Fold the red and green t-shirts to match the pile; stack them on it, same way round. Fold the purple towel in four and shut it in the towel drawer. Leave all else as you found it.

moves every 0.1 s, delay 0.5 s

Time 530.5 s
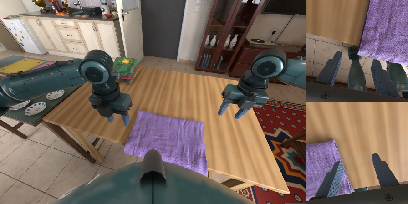C545 R577592319500600500597500474052e629543265 L471590309501600500597499474052e399550297 E500545

R491506503500500502500 L538506489
R491505503500500502500 L538505489501500501500
R491506503501500502500 L538507489
R492507504501500502500 L538507490
R492508504501500503500 L537509490500500500500
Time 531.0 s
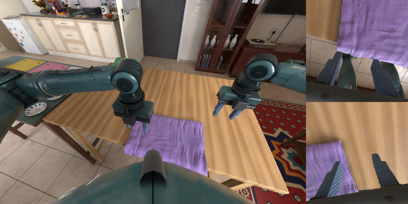C545 R573595321497600501597503474052e628544268 L489593304499600500597501474052e415548306 E500545

R492509504 L536510491501500501500
R492510503500500502500 L536512491
R491510503500500503500 L536512491502500500500
R492510503501500503500 L536512491502500500500
R492510504501500502500 L536511491
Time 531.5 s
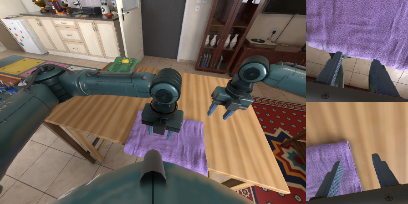C545 R568598322494600502596506474052e627545270 L509595298497600501597503474052e437548311 E500545

R492510504501500502500 L536512491501500501500
R491511503501500502500 L534512492
R493513502 L529515493501500500500
R495516502500500501500 L524519494
R496517502 L521520495
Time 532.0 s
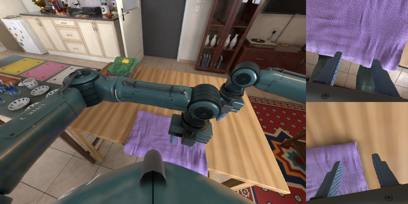C545 R564604324489599503596511474052e625548273 L530602293495600504596506474052e462551309 E500545

R496517501 L519519495
R498510500 L511512497
L504505499
hold
hold
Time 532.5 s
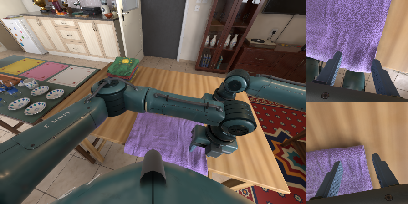C545 R560611326487599503596514474052e624551275 L546610289494600505596507474052e477555303 E500545

hold
R500500500
R500503500e499498501 L499502500
R500508500e499499501 L499507500
R499512500 L498512500
R499514500 L498514500
R499510501 L498510500
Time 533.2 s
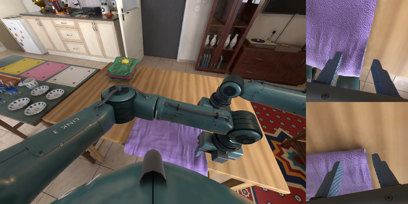C545 R559614326487599504596514474052e623552275 L550614288494600505596507474052e479556301 E500545

hold
R500501500
hold
hold
L500501500
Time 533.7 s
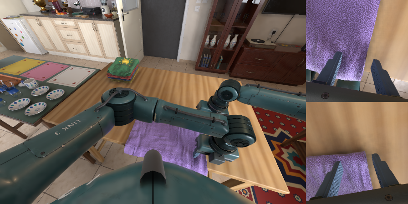C545 R559620326487599503596514474052e622553276 L549620288494600505596507474052e479559301 E500545

R500502500 L500502500
R499503500 L500503500
R499503500 L500503500
R500503500 L500503500
R500503500 L500503501
R500503500 L500503501
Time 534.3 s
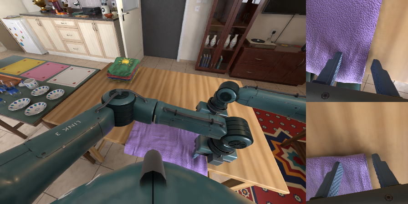C545 R559621326487599504596514474052e622554276 L549621288494600505596507474052e479559301 E500545

hold
L500502500
R500503500 L500503500
hold
hold
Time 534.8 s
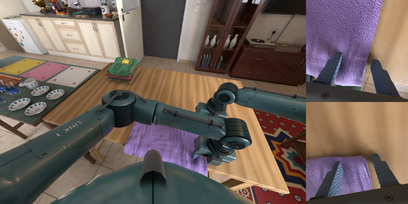C545 R559622326487599504596514474052e622554276 L549622288494600505596507474052e479560301 E500545

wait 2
R499503500500500501460 L499502501500500500460
R497503501500500501460 L497502501500500500460
R494502501500500501460 L496503502500500499460
R494501502500500500490 L496502501499500499460
R496502501500500500490 L496502501499500499490
R496502501500500500490 L496503501500500499490
R496502501500500500490 L495503501500500500490
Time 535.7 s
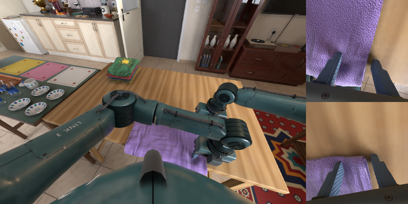C544 R558622326487599503596514475038e622554276 L548622288493600506596508474044e479560301 E500545

R496503502500500500490 L495502502500500500490
R497503501500500500492 L497503501499500499492
R499502501500501500493 L497503501499500500492
R499502501500500500493 L498503501500500500493
R500503500500500500493 L499503500500500500493
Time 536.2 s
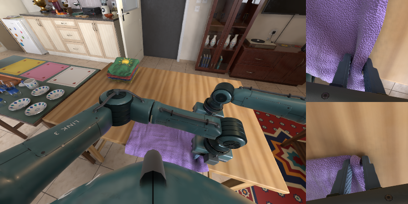C545 R556622327486599504596514475016e621555278 L546622289494600506596508474016e476560302 E500545

L499503500500500500493
hold
hold
hold
hold
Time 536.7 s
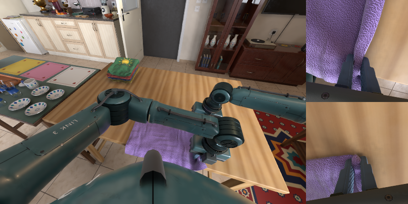C544 R555622327486599504596515474012e620555279 L545622289494600506596507474014e475560303 E500545

hold
R498493501499500498500 L496493501498500499500
R495484501499500496500 L494484502497500497500
R493477502500500495494 L493479502497499496500
R493476502501500495495 L493478501497499496500
R492477502500500496495 L491478502497500497500
R489479503500500496500 L489479503498500496500
R488480503500500496500 L488479503499500496500
R488480503500500496500 L488480502500500496500
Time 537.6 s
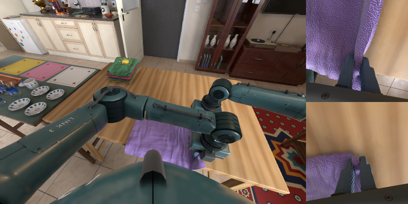C545 R553618327490599503596511474011e619554280 L543617289497600503596503474013e473559304 E500545

R487482503500500496500 L487482503500500496500
R485483504501500496500 L485483504499500496500
R484484504501500496500 L483483504499500496500
R484484504500500497500 L483484503499500496500
R482486504500500497500 L483487503500500496500
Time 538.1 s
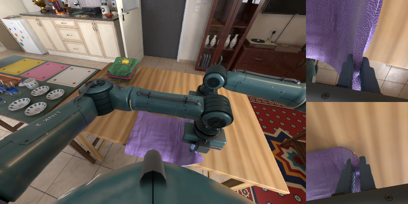C545 R547605329498600503597503474010e613550288 L538605291505600500597495474013e462556308 E500545

R481488505501500496500e478491516 L482489504500500496500
R481489505501500496500e478490515 L481489505499500496500
R480490505500500496500 L480490505499500496500
R480493505500500496500 L480493504499500496500
R479494505501500497500 L480494504499500496500
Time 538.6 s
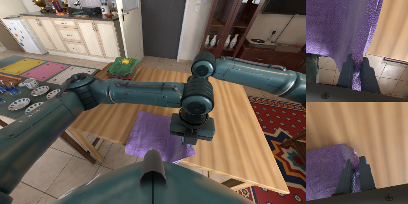C545 R539597331504600504597497474010e604546296 L529597293513599499596487475013e450554310 E500545

R480495505501500497500 L479495505499500496500
R479496505500500496500 L479496505500500496500
R479499506500500496500 L478499505500500496500
R478501506500500496500 L479501505499500496500
R479502506501499496500 L479502505499500496500
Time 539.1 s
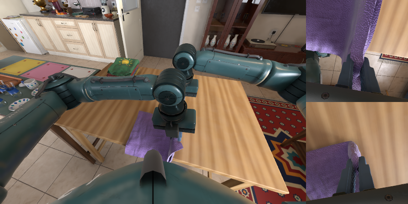C545 R529593333511599505596491474008e594543302 L520593295520598498595480475013e438554310 E500545

R479502505501499496500 L479503505499500496500
R480504505501500496500 L480505504499500496500e469503488
R480507505500500496500e474498504 L480507504499500496500e471505486
R480509505500500496500 L480508505500500496500e471507484
R481509505501500496500 L481509505500500496500
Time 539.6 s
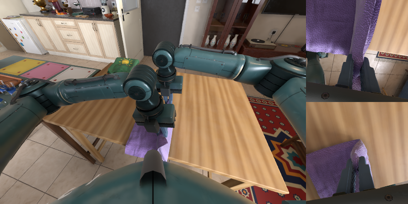C545 R517592336518598505595484474008e578542309 L508592298528596497593472475013e420557306 E500545

R482511505501499497500 L482512504499500496500
R483513505500499497500 L484513504499500496500
R484514504500500496500 L484514504499500496500
R484514504501500496500 L484514504500500496500
R486515504501499496500 L485515503500499495500
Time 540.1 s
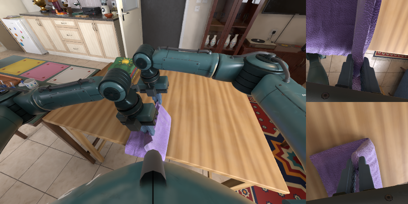C545 R506595339525597506594477474007e563541311 L497595300535593496590465476013e404560298 E500545

R487517503501499496500 L487517503499499495500
R488517503501500496500 L488518503499500496500
R489517503500500497500 L489517503499500497500
R493511502 L493510501500500498500
hold
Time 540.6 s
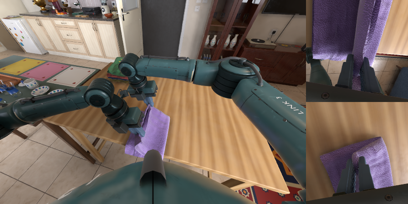C545 R498602341531595506592471475007e551544311 L489602302543590496587457477013e393564288 E500545

L500500500
hold
R500500500500500499500 L500501500
R499504501501500498500 L499504500499500498500
R498509501501499498500 L497509501499500497500
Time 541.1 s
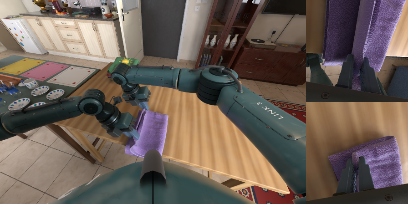C545 R493609342535593506591467475007e543548309 L484609303548588495585453477013e388566281 E500545

R497512501500499497500 L496512501500499496500
R497512501500499497500 L496512501500499496500
R497512502501499497500 L496511501499500496500
R497511502 L496510501499500496500
R498508501501499499500 L497506501
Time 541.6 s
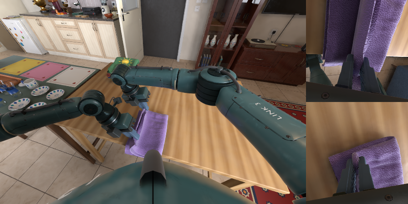C545 R493610342537593507591466475007e542548309 L484610303549587494584451477013e387567281 E500545

hold
hold
L500500500
hold
R500500500
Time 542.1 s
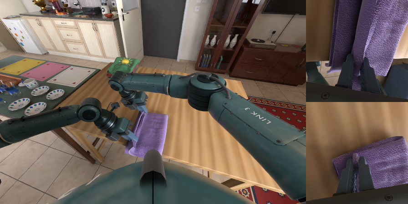C545 R491616343541591507589462476007e536552307 L482616304555584495581446478013e384569275 E500545

hold
R500500500501499500526 L500500500499500501523
R499499500501499502500 L500499500500501503500
R497499500502499504500 L499498500501501506500
R496499500503499507500e513495504 L498498500501501510500
R495500501503499508500 L497498501502500513500
R493500501503500507500 L494499502502501512500
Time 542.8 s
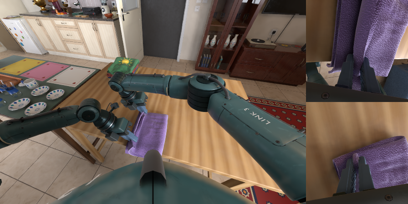C545 R492616343540591507589462476014e536552307 L482616304554584495581446479021e384569275 E500545

R490500502503500507500 L491499503502501511500
R488500502503500507500 L490500503501501511500
R488501502503500506500 L490500503501501510500
R486501502502500505500 L488500504500501509500
R484500502503500505500 L486500504500501509500
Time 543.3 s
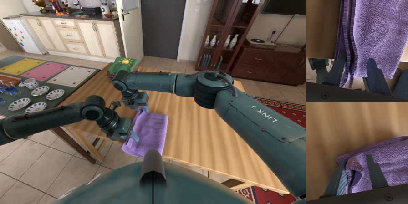C545 R490616343530595510593473476033e541551309 L481616304542591498588459477036e387568279 E500545

R483499503503501505500 L486500504500501509500
R484498503503501505500 L486499504500501508500
R485495502503500504500 L486497504499501507500
R486493502502500503500 L485495503499501505500
R486490502502500503500 L485493504499500504500
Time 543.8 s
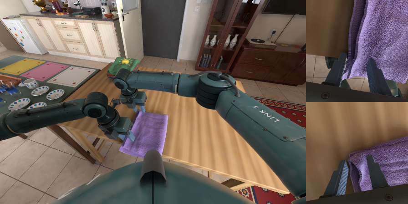C545 R484616345518598512596485475033e543552309 L475616306527596500593474475036e389566283 E500545

R488488503502500503500 L485492503499500503500e494488498
R495486504502500502500 L488489502e495488498
R501484505502500502500 L490486500499501502500
R503483505 L492484500500500502500
R504482505501500501500 L492484499500500502500
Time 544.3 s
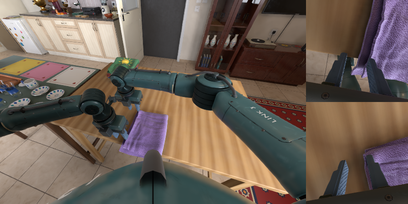C545 R476613347509598515596495474033e540551308 L467614308516599502596485475036e387562282 E500545

R503482504500500501500e507488501 L492484499500500502500
R503484503500500502500 L492486500
R501491502 L495492500500500501500
hold
R500500500
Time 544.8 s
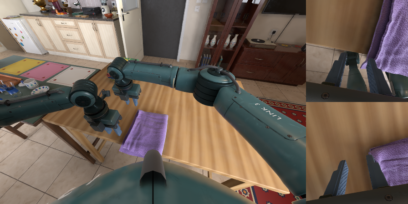C545 R476604349506598517597498474033e541547309 L461606308513599501596488475036e384557281 E500545

hold
hold
E502499
E517496
E542491
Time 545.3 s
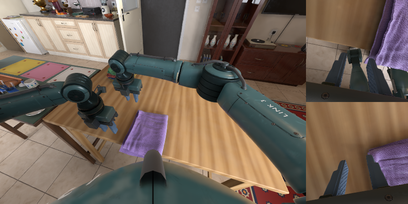C545 R477601350505598517597500474033e543545310 L459603308511599501596489474036e383555280 E500545

E575484
E606477
E633472
E651468
E659466
E657467
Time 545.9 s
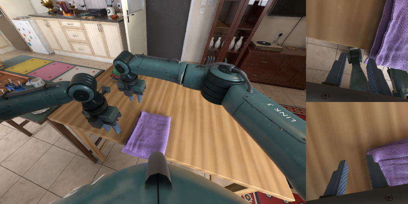C544 R484601351506598517595500468033e547546307 L464603310511599501594489469036e386556287 E503544

E644469
E623474
E594480
E559488
hold
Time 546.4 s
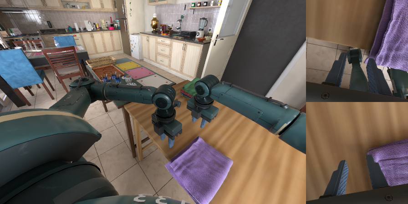C534 R573605328516598508547500412033e589549252 L530607312509599493547489412036e458559349 E547535

hold
hold
hold
hold
hold
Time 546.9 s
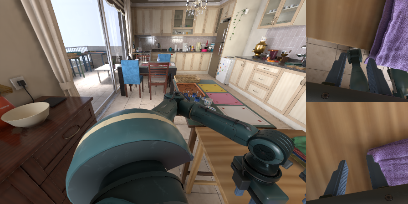C528 R615607274518598499493500400033e589552202 L571610284504599489494489401036e529562353 E579528

hold
E493500
E478500
E456500
E432500
E408500
E385500
E365500
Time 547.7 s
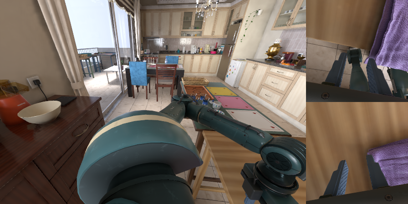C528 R615607275518598499494500400033e589552202 L571610284504599489494489401036e528562353 E578528

E347500
E333500
E323500
E317500
E314500
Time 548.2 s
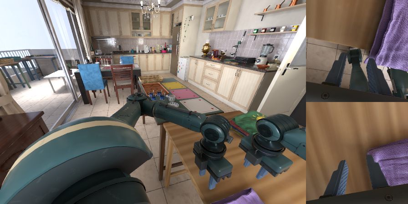C528 R587607316517598506534500406033e591552239 L542610307508599491534489407036e476562353 E555528

E314500
E319500
E328500
E340500
E356500
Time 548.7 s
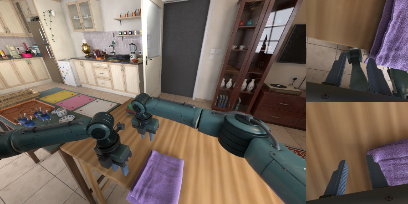C528 R471607347504598518598500479033e539552310 L455610304511599502597489479036e381562273 E497528

E374500
E395500
E419500
E445500
hold
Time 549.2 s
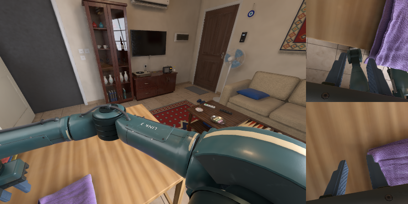C528 R388607277489598514577500564033e459552308 L412610239505599510576489564036e391562161 E445528

hold
hold
hold
hold
hold
